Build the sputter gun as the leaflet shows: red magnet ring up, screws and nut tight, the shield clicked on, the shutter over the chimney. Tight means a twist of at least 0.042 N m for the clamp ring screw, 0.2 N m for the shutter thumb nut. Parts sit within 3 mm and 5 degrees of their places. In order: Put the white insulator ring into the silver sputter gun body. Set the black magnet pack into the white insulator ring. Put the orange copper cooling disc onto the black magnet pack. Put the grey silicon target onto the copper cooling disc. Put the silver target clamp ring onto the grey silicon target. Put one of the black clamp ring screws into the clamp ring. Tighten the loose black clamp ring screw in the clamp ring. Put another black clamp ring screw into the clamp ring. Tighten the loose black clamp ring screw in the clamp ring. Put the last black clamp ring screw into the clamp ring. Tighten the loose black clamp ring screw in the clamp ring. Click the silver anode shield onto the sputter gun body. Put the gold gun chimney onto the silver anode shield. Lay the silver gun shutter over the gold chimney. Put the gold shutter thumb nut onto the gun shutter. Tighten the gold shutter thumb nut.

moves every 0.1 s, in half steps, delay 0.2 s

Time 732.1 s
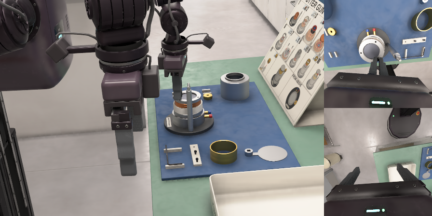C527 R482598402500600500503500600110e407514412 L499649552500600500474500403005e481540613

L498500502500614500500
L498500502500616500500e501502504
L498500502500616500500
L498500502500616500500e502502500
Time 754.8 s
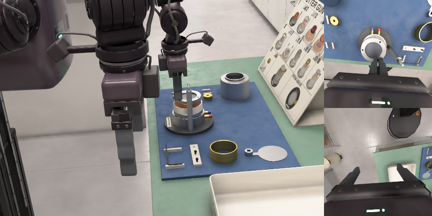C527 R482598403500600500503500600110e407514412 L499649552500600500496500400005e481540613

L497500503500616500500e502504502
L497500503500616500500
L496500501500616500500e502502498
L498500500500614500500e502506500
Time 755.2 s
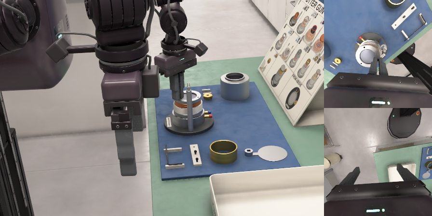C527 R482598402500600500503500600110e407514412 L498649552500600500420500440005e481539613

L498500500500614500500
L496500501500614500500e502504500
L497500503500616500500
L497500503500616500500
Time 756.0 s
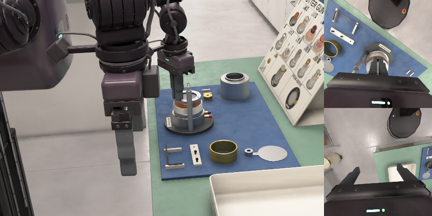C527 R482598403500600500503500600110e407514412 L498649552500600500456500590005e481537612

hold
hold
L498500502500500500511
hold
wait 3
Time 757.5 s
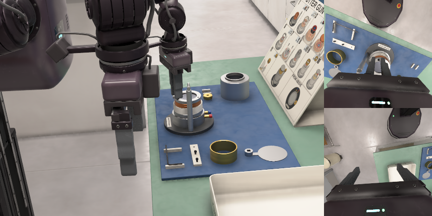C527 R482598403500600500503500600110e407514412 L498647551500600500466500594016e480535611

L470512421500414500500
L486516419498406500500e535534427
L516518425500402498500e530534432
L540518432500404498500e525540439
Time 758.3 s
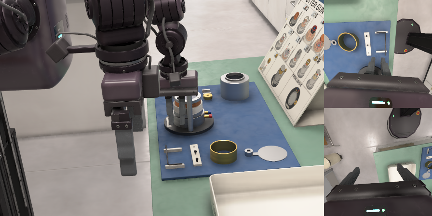C527 R482598402500600500503500600110e407514412 L497651521500600500400500507016e493548585

L516538490498480498500
L505526497498492498500
L498512502
hold
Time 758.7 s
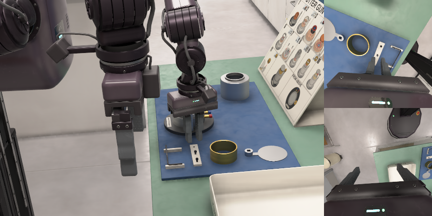C527 R482598402500600500503500600110e407514412 L507661514500600500405500467016e495556579

hold
hold
hold
hold
L500506502
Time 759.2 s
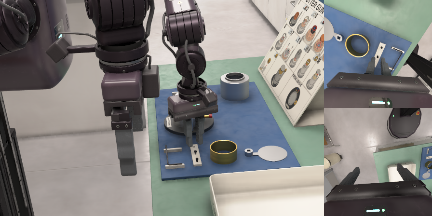C527 R482598403500600500503500600110e407514412 L507663514500600500406500466016e495557579

L500512502
L498518502
L497520503
L497516503
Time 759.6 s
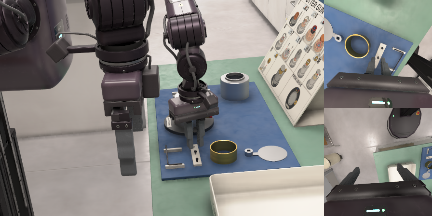C527 R482598403500600500503500600110e407514412 L508665514500600500406500466016e495558578

L498512502
hold
hold
hold
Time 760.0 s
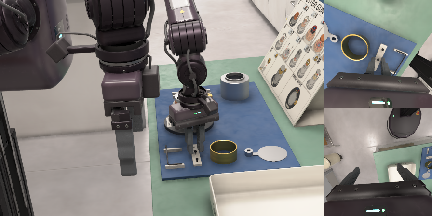C527 R482598403500600500503500600110e407514412 L507668514500600500406500466016e496561578

L498498500500500500484
hold
hold
hold
hold
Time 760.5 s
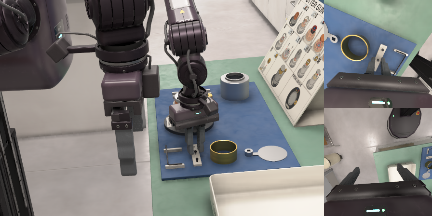C527 R482598403500600500503500600110e407514412 L507668514500600500406500466015e496561577

hold
hold
hold
L498494502
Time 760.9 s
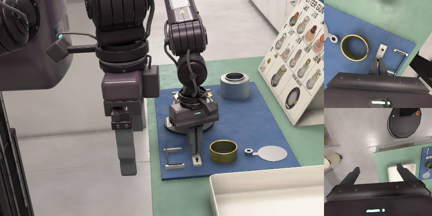C527 R482598403500600500503500600110e407514412 L507668514500600500406500466005e496561577

L498482502
L499464506500488500500
L503448512500470500500
L508444519500444500500
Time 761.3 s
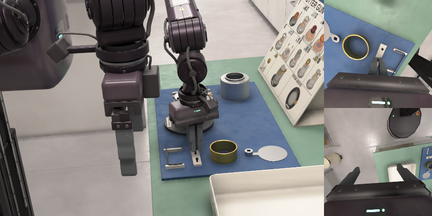C527 R482598403500600500503500600110e407514412 L508666514500600500406500465005e496560578

L514448527500414500500
L518460533500400500500e496490528
L518470533500396500500e495482522
L518476533500394500500e495484522
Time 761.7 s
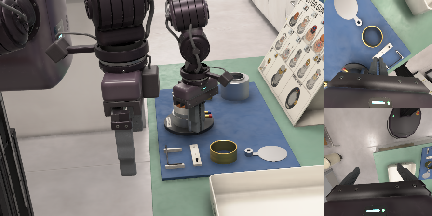C527 R482598403500600500503500600110e407514412 L510654519500600499436500423005e495557585

L516480533500394500500e495486522
L512482534500394502500e494484518
L512482534500394500500e493486522
L510482535500396500500e491484525
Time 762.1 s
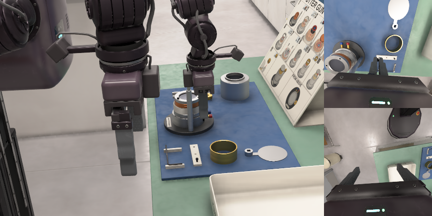C527 R482598403500600500503500600110e407514412 L514649526500600500512500401005e493553591

L506480536500396500500e491488525
L502480534500394500500e491486523
L500482535500394500500e489486525
L498482535500394500500e490492527
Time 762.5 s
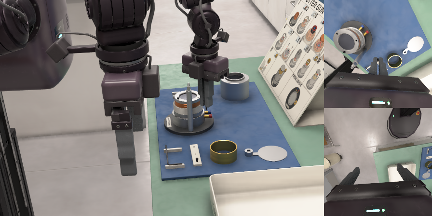C527 R482598403500600500503500600110e407514412 L516645533500600500581500441005e491549597

L494484536500394502500e488490527
L492482537500394500500e485486526
L490482537500394500500e484486528
L488486538500394500500e486498530
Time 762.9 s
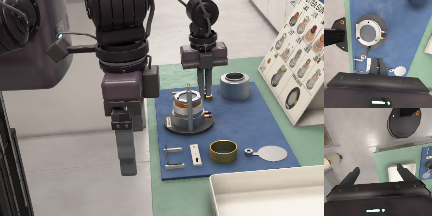C527 R482598403500600500503500600110e407514412 L516641541500600500598500519005e488546604

L486492538500394502500e486496528
L488502536500398502500e487498525
L489516533500406500500e491514525
L492528526500428500500e496524519
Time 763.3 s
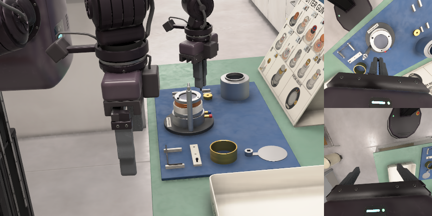C527 R482598403500600500503500600110e407514412 L514639549500600500553500585005e484544611

L495528513500462500500
L495520505500488500500
L497508503500498498500
hold
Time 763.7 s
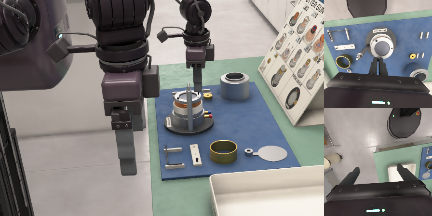C527 R482598403500600500503500600110e407515412 L512645553499600500512500599005e483548615

hold
L498498502500500500500
L500500502
L500504500
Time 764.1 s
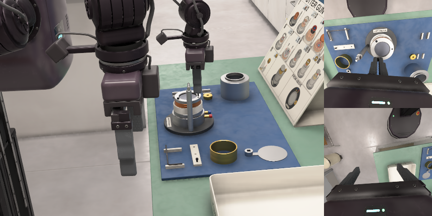C527 R482598403500600500503500600110e407515412 L512645553500600500511500599005e483549616

hold
L497502503
L497502503
hold
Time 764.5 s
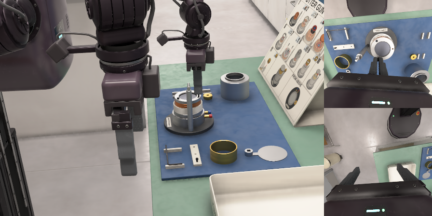C527 R482598403500600500503500600110e407515412 L512646553500600500511500599005e483549615

L498502502
L498504500
hold
L498500502
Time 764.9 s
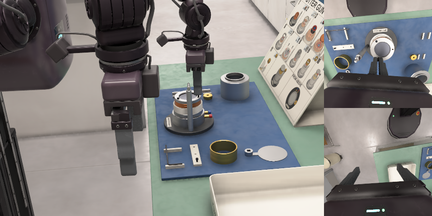C527 R482598403500600500503500600110e407515412 L512647553500600500511500599005e483549615

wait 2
L498502502
L498504502
L498506500
L498506500
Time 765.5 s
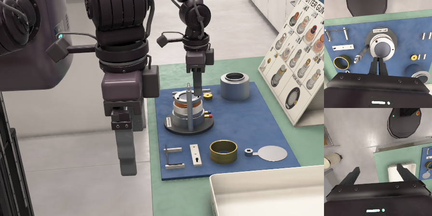C527 R482598403500600500503500600110e407515412 L512647553500600500511500599005e483550615

L498504502
L498504500500506500500
L498506502500538500500
L498506502498572500500e501488494
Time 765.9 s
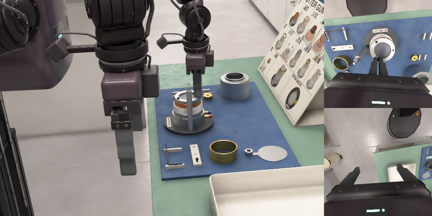C527 R482598403500600500503500600110e407515412 L512648553500600500511500599005e484550615

L498506502498588500500
L498506502500592498500
L498506502500592498500e501484487
L498504502500584500500
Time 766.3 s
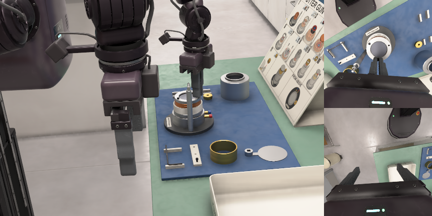C527 R482598403500600500503500600110e407514412 L512648553500600500554500584005e484548614

L498500502500552500500
L498496502
L498494502500504500500
hold
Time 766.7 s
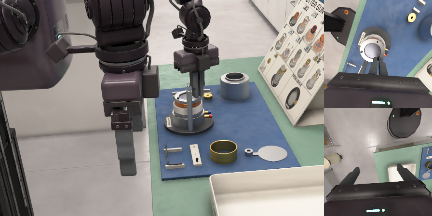C527 R482598403500600500503500600110e407514412 L512648553500600500591500542005e483545613

hold
L498496502500548498500
L498500502500596498500e500480484
L498500502500610500500e501484485
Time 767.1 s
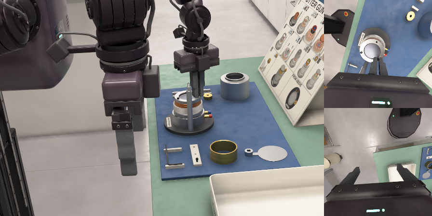C527 R482598403500600500503500600110e407514412 L512648553500600500592501540005e483545613

L500500502502612500500e503500495
L500500502500612498500
L500500502500612498500e502502500
L500500502500612498500
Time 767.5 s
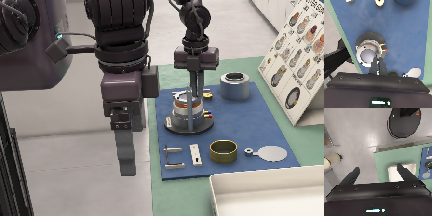C527 R482598402500600500503500600110e407514412 L512648553500600500593500462005e483542611

L500500502500610500500e502502498
L500500502500612500500
L500500502500612500500e502502500
L500500502500612498500
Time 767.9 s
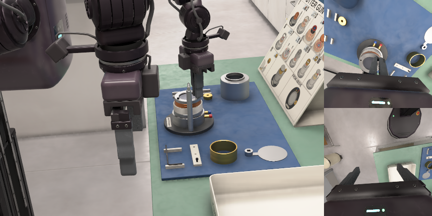C527 R482598403500600500503500600110e407514412 L512648553500600500531500405005e483542611

L500500502498612498500e500498498
L500500502500612498500e500504502
L500500502500612500500
L500500500500612500500e502504500
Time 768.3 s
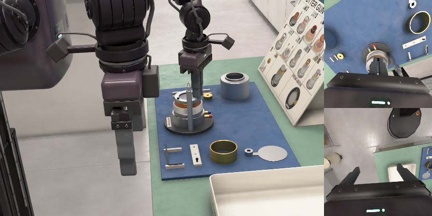C527 R482598403500600500503500600110e407514412 L512648553500600500448500415005e483541611

L500500500500612498500
L500500500498612500500e502504500
L500500500500612500500
L498500500500612498500
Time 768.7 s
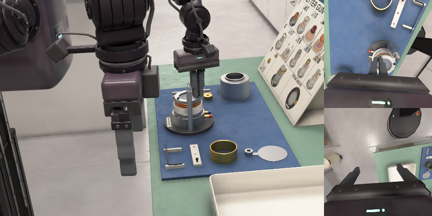C527 R482598403500600500503500600110e407515412 L512648553500600500401500485005e483541611

L498500500498612500500
L498500500500612500500
L498500500500604500500
L498500500500564500500
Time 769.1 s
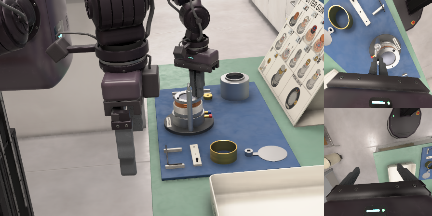C527 R482598403500600500503500600110e407514412 L512648553500600500425500566005e483539609

L498500500500522500500
hold
hold
L498500500498498500510
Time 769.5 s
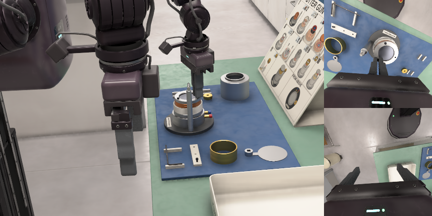C527 R482598403500600500503500600110e407514412 L512648553500600500466500594005e483536607

L498500500498498500508
hold
hold
hold
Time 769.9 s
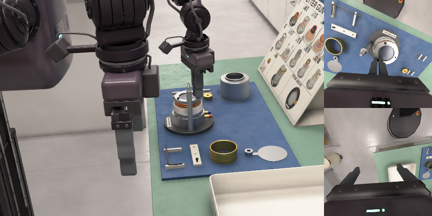C527 R482598403500600500503500600110e407514412 L512648553500600500466500594005e482536607

hold
L497498503500492500500
L497498505500454500500
L497498505500412500500
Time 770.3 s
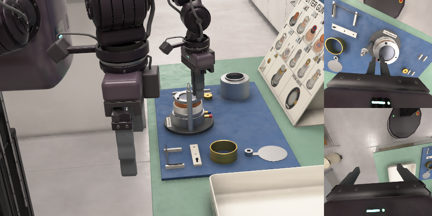C527 R482598402500600500503500600110e407514412 L512648553500600500465500594013e483536607

L498500502500396500500
L498500502500394500500
L498498500500394500500
L498498500500392500500e503518505
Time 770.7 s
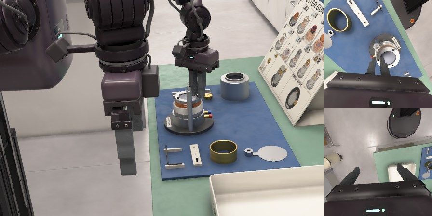C527 R482598403500600500503500600110e407514412 L512648553500600500415500553013e483540610

L498500502500392500500
L498500502500394500500
L497500503500394500500
L498500502502392500500
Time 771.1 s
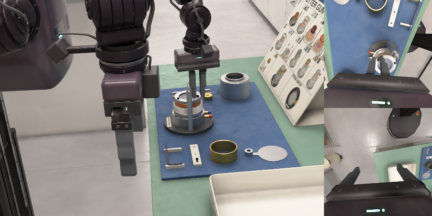C527 R482598402500600500503500600110e407515412 L512648553500600500404500473013e483545613

L498500502500392500500e504516501
L498498502500394498500
L496498501500394500500
L497500503500392500500
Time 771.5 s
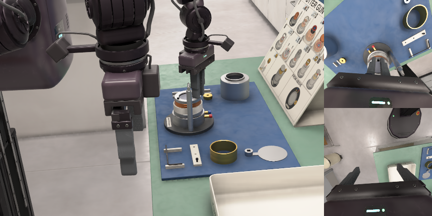C527 R482598403500600500503500600110e407514412 L512648553500600500455500411013e484549615

L498500502500392500500e502502498
L498500502500394500500e502490491
L498498500500394500500
L496498501500392500500e502504498
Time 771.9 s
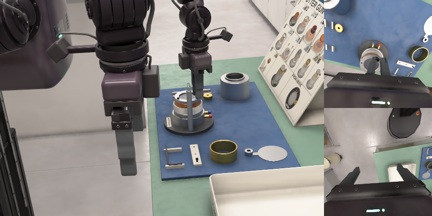C527 R482598403500600500503500600110e407514412 L512648553500600500536500407013e484552616

L498500502500392500500e503496493
L498500502500394500500
L497500503500394500500e502502498
L498500502500392500500e501494496
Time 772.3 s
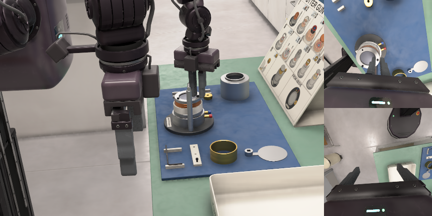C527 R482598403500600500503500600110e407514412 L512648553500600500593500463013e484552616

L498498500500392500500
L498498502500392500500e503502495
L498500502500392500500e502496498
L498500502500394500500
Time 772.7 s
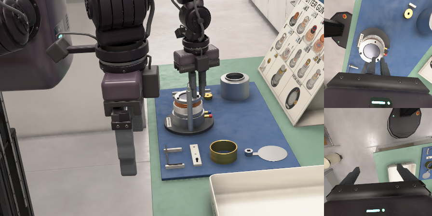C527 R482598403500600500503500600110e407515412 L512649553500600500590500544013e484553616

L497500503500394500500e501512504
L498500502500400500500
L498500502500438500500
hold
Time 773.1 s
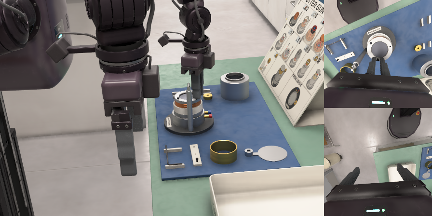C527 R482598403500600500503500600110e407514412 L512649553500600500529500596013e484554616

hold
hold
L498498500500500498487
hold
hold
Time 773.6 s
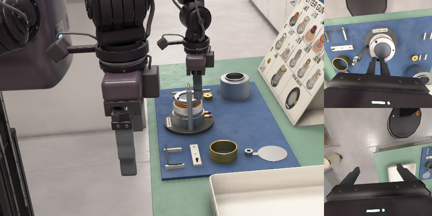C527 R482598403500600500503500600110e407514412 L512649553500600500512500599013e484555616

hold
hold
hold
L498498502500526500500
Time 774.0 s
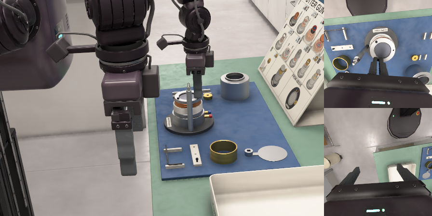C527 R482598403500600500503500600110e407514412 L512649553500600500512500599005e484555617

L498498502500574500500
L498498502500604500500e502480489
L498498502500612500500
L498498502500614500500
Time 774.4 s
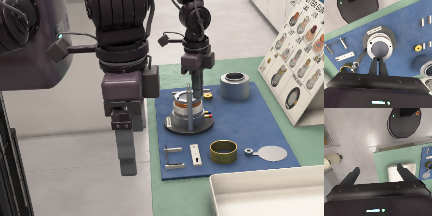C527 R482598403500600500503500600110e407514412 L512649553500600500547500588005e484554616

L498498502500616500500e501478487
L498498502500614500500
L498498502500614500500
L498498502500616498500e499476488
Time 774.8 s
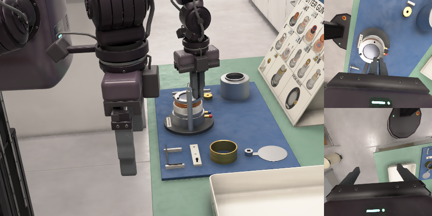C527 R482598403500600500503500600110e407514412 L512649553500600500598500519005e484550615

L498498502500614498500
L498498502500614498500
L498498502500616498500e498476484
L500498502500614500500e499482488
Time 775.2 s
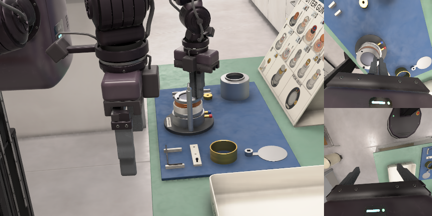C527 R482598403500600500503500600110e407514412 L512649553500600500584500445005e484545613

L500498502500614500500e501496496
L500498502500614498500e502504500
L500498502500614498500e502504500
L500498502500614498500
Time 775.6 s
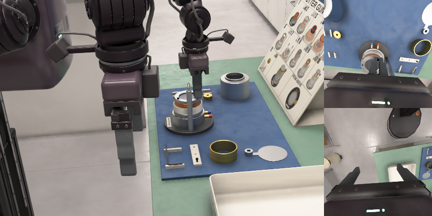C527 R482598403500600500503500600110e407514412 L512649553499600500499500400005e483542611

L500498502500614498500e500502500
L500498500500614500500
L500498500498616500500e502504500
L500498500498616500500
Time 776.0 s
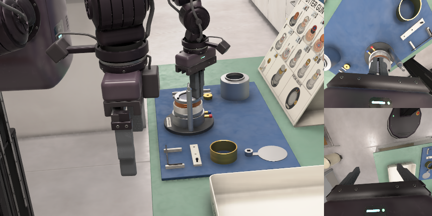C527 R482598403500600500503500600110e407514412 L512649553500600500422500437005e483542611

L498498500500614498500e500506502
L498498500500614498500
L498498500500614500500
L498498500500614500500
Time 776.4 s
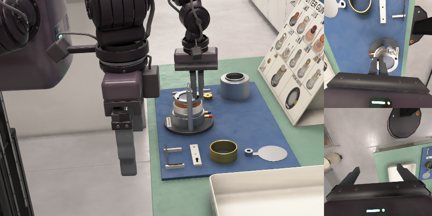C527 R482598403500600500503500600110e407514412 L512649553501600500402501521005e483542611

L498498500500616500500
L498498500500590500500
L496498501500540500500
hold
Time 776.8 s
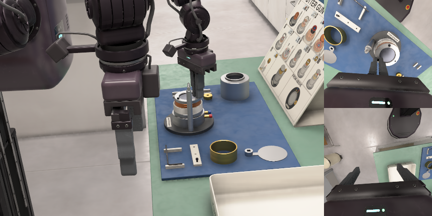C527 R482598403500600500503500600110e407515412 L512649553501600500452500588005e483538608

hold
hold
L496498501500500500510
L496498501500500500507
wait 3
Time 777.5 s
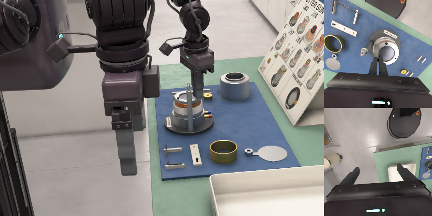C527 R482598403500600500503500600110e407515412 L512649553501600500461500592005e483537608

hold
L498500502498474500500
L499500504498426500500
L499498504500394500500
